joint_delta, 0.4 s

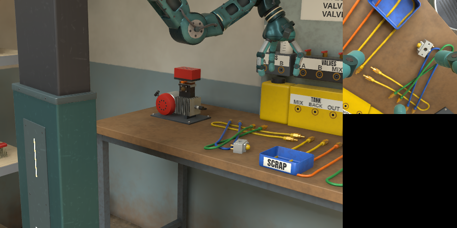R joints 14 33 86 -32 -94 -134, 552 -176 276, 0 0 -100, -36 93 0, 102, tips 0 -60 152, 51 30 153, -51 30 153. Torso joints 818. Base. Camera -687 -1082 505, 64 73 -24, 75 -66 1

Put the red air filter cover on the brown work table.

R497501497498500503501t500500500i501500500m499500500 B525502571
